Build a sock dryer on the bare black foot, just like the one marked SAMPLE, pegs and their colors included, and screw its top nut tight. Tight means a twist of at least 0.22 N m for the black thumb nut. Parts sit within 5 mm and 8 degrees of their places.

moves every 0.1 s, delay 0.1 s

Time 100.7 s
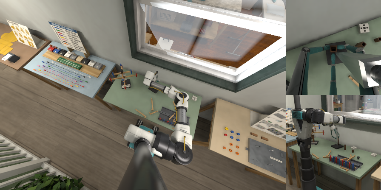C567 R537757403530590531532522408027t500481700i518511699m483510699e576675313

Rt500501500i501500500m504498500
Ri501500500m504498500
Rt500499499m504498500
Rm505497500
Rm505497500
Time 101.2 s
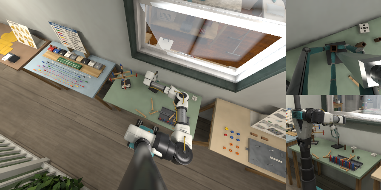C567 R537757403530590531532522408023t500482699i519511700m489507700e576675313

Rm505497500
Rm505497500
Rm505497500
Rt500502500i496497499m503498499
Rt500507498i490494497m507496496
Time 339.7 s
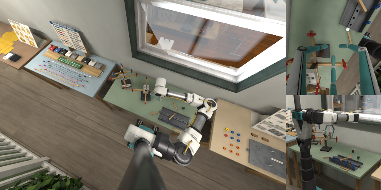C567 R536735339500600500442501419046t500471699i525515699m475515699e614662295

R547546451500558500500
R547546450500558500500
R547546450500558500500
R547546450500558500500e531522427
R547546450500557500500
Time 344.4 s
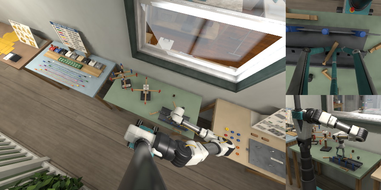C567 R581783296500600500435500576006t500487697i504506697m497506697e639684231

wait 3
R499499500
hold
hold
R499493500
R499486500
R499475500
R497466502e507483499
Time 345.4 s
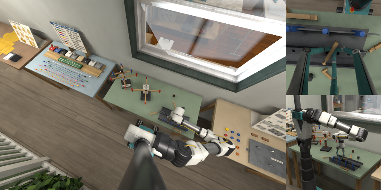C567 R581782296500600500435500576006t500487697i504506697m497506697e639684231

R489460512500497500500
R479458524500494500500
R468458537500491500500
R460458547499488500500
R456458552499487499500
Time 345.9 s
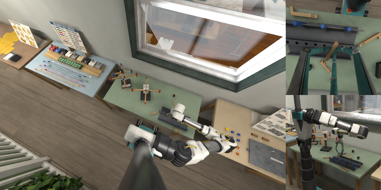C567 R576768302500600501431499572006t500487697i504506697m497506697e640680238

R454458555499486499500
R453458555500486500500
R453458555500486500500e472487570
R453458555500486500500e470483567
R453458555500486500500e466480565
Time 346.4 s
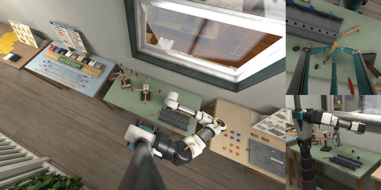C567 R559752322500600500419500559006t500487697i504506697m497506697e631679266

R453458555500486500500
R453458555500486500500
R453458555501487500500
R453458555501487500500
R453458554501486500500
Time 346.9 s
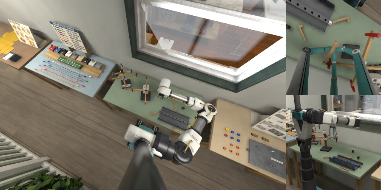C567 R542736344500600500410501543006t500487697i504506697m497506697e616671291

R453458554501486500500
R453459554501486500500
R453459555501486500500
R453459555500486500500
R453460554500486500500
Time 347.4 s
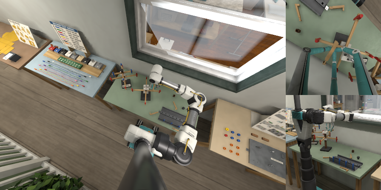C567 R524721365500600500403500525006t500487697i504506697m497506697e595661308

R455465551501486500500
R459475544501487500500
R471496526501489500500e461490511
R483516506501492500500e486504503
R493523491501495500500
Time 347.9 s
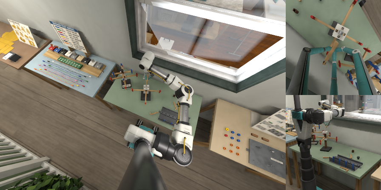C567 R509709383500600499400500508006t500487697i504506697m497506697e571652318

R498520485
R498511487
R498506490
hold
hold
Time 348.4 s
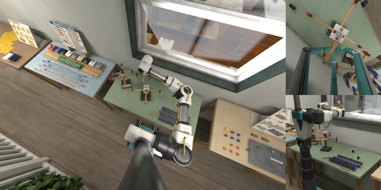C567 R507716380500600500400500503006t500487697i504506697m497506697e573655317

hold
R499499499
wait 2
R500501497501499501500
R500502495503498502500
R501504492504498502500
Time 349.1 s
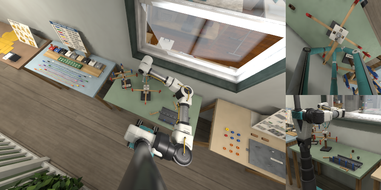C567 R507717379500600500400500503006t500487697i504506697m497506697e574656317

R501503492504498502500
R500503493
R499501496502499501500
R499501498
R499502499
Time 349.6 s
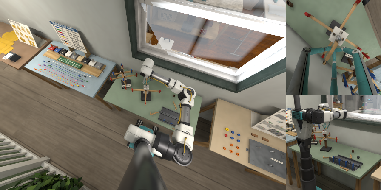C567 R507718377497600504400497501006t500487697i504506697m497506697e579658315

R499504499
R498506499
R498508500499500500500
R498510499498500500500
R499511500
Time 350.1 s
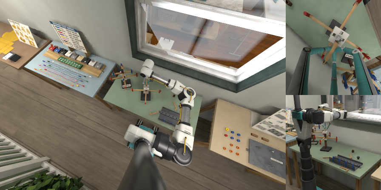C567 R507721377497600505400497500006t500487697i504506697m497506697e580659315

R499510499498500500500
R499507499
hold
hold
hold
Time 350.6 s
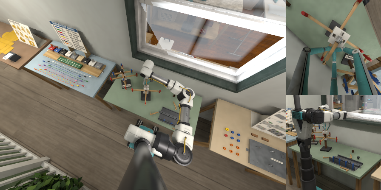C567 R507724377497600502400497500006t500487697i504506697m497506697e579661315

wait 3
Rt500518493i479486489m521485489
Rt500501500i500500501m500500501
Rt500499500i501500500m499500500
Rt500499500i501500500m499501500
Rt500499499i501500499m499500499
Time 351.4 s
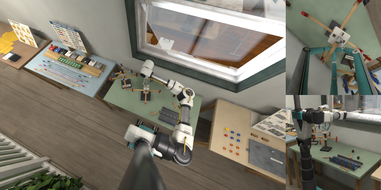C567 R507724377497600502400497500010t500485698i505508698m495508699e579661315

Rt500498499i502501499m499501499
Rt500492500i511504500m490504500
Rt500491502i514504502m488503501
Rt500495502i510502502
Rt500500501m495501501
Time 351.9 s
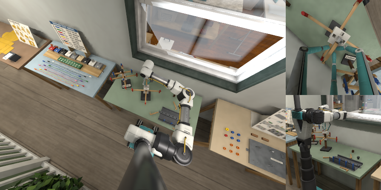C567 R507724377497600502400497500027t500476698i515511698m486511698e579661315

Rt500503501
Rt500502500i503500501
Rt500501500
Ri503501502
Ri503501502m499500500
Ri504501502
hold
R498497499
R499493499
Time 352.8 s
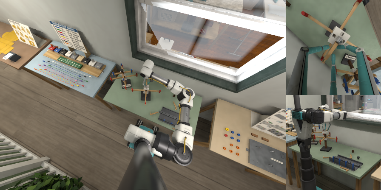C567 R507724377497600502400497500032t500478699i518511699m481512699e579661315

R499484499i504501501
R499473499i501500500
R499459499i498500499
R499447499
R498449499
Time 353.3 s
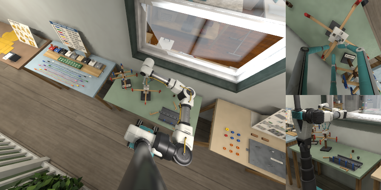C567 R507717377497600503400497500034t500478699i521512700m481512699e579658315

R498464499
hold
R499493500
hold
hold
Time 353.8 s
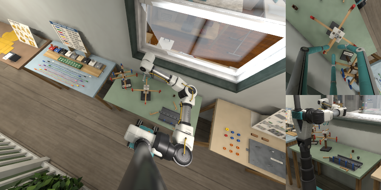C567 R507704377497600503400497500033t500478699i520512700m481512699e578651316

hold
B496501500
B484505500
B469512500
B458517501
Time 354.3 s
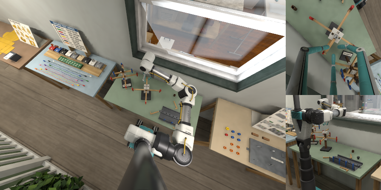C568 R506705376497600502400497500033t500478699i520512700m481512699e576651316

B455518501
B460516500
B472511500
hold
hold
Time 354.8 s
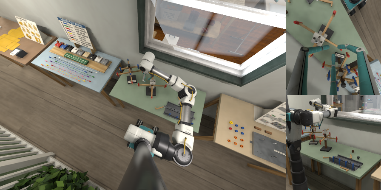C567 R508704377498600503400498500033t500478699i520512700m481512699e580651317

hold
hold
hold
hold
hold
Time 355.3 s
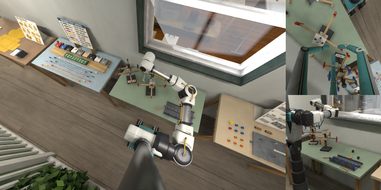C567 R507704377497600503400497500033t500478699i520512700m481512699e578651317

hold
hold
hold
R499497499500502500500t500499500m499500500
R502488498500510500500t500494500i505503500m495503500e504482499
R508480497499520500500e510475496
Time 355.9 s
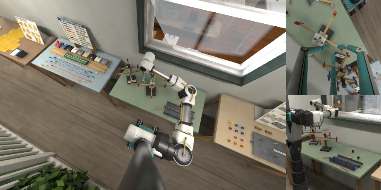C567 R507704377497600502400497501033t500477699i520512700m481512699e578651316

R524492492499530500500
R542513487498538500500
R555533483498542501500
R563543481498544501500
R565546480499545501500
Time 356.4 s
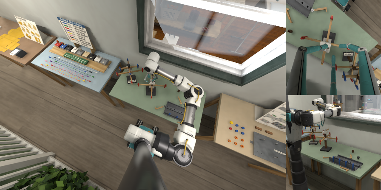C567 R518704374498600502407497538045t500472699i525515700m476515699e588647312

R565547479499545500500
R564548480499546500500e549527464
R564548480498546500500
R564548480498545500500
R564548479498545500500
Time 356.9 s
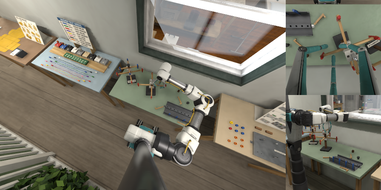C567 R543723367498600502446497584045t500472699i525515700m476515699e608659300

R564549479499545500500
R564548480499545499500
R564548480499545499500
R564548480499545500500
R565548480499546500500
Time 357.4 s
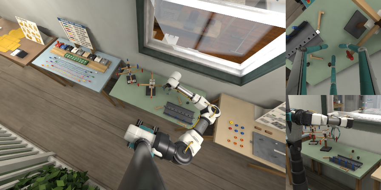C567 R568742360499600501504499600045t500472699i525515700m476515699e622670284

R566548480499546499500
R566547480499545499500
R565548480499545499500
R565547480500545499500
R564547480500544499500
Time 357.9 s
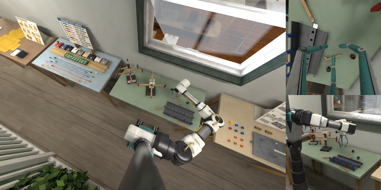C567 R594761354499600500560501580045t500472699i525515700m476515699e630679269

R559543481500541499500
R551538484500536499500
R538528487500527499500
R525518491500518499500
R514510495500511499500
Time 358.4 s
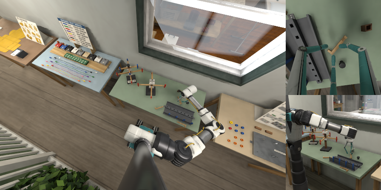C567 R616778347499600499592501538045t500472699i525515700m476515699e632685259

R508505497
hold
hold
hold
hold
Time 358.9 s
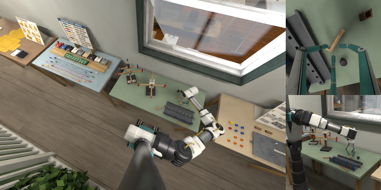C567 R620781346500600499596500529045t500472699i525515700m476515699e632686258

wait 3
R498498500
hold
hold
R498502499
R499507499
R499514499501500500500e498504501
R500519500e497505502
R500519500
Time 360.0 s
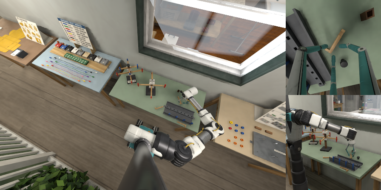C567 R620784346500600500596500529045t500472699i525515700m476515699e632687258

R500516500
hold
hold
hold
Rt500502500i497498500m502499500
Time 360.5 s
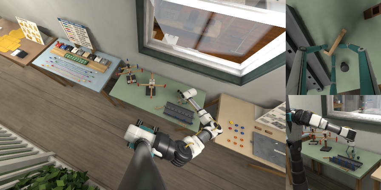C567 R620789346500600500596500529045t500472699i525515700m476515699e630689259

Rt500505500i495497500m504497500
hold
Rt500505500i495497500m504498500
Rt500505500i495497500m504498500
Ri495497500m504498500
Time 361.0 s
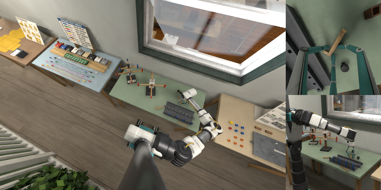C567 R620789346500600500596500529032t500478699i519511700m481512699e630689259

Rt500504500i495497500m503498500
Rt500504500i495497500m503498500
Rt500504500i495497500m503498500
Rt500499500i499499499m503498500
Rt500499500m504498500
